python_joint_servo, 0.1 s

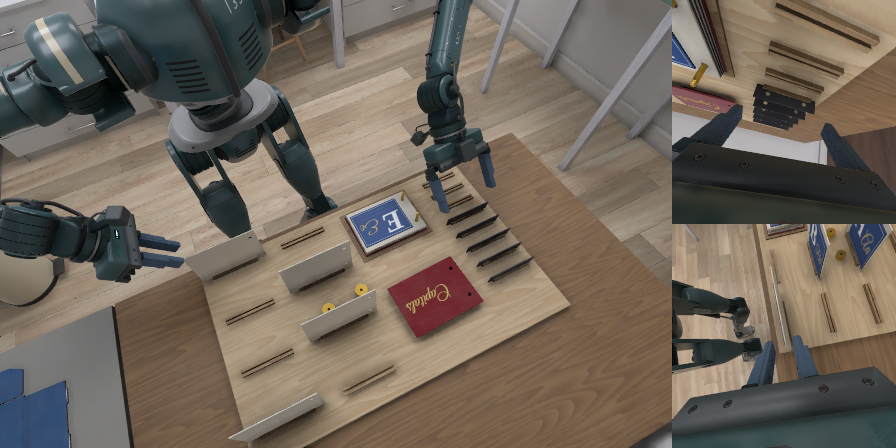R joints 77 94 -82 132 -69 59 -50, 328 -257 133, 15 55 -82, 98 -18 6, 26. L joints 100 64 -123 114 39 -41 74, 534 284 69, 68 -9 -73, 9 100 -3, 110. Torso joints 391. Base. Camera 750 -141 700, -45 23 -86, 58 81 -8
right.servo_j([1.346, 1.641, -1.439, 2.297, -1.207, 1.025, -0.875])
right.gripper.move(0.026)
left.servo_j([1.751, 1.111, -2.149, 1.987, 0.687, -0.717, 1.286])
left.gripper.move(0.110)
torso.move(0.391)
base.move(0.000, 0.000, 0.000)

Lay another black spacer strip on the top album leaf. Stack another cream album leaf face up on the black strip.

left.servo_j([1.704, 1.129, -2.153, 1.975, 0.583, -0.640, 1.261])
